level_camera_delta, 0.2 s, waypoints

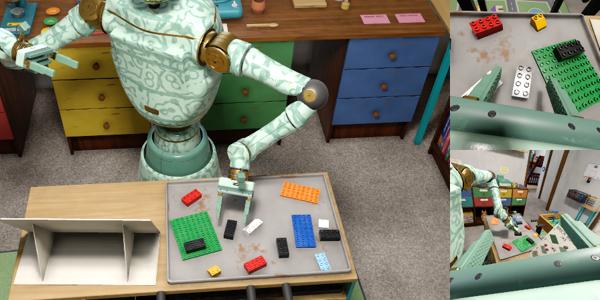R -450 1016 1326, 91 11 -40, -33 -39 -86, 110. L 51 1426 1109, -14 69 -71, -98 2 22, 74. Base. Camera 1490, 2 71 70, 100 -2 0

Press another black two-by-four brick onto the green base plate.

R500500500 L499503497500499500500 B500500500
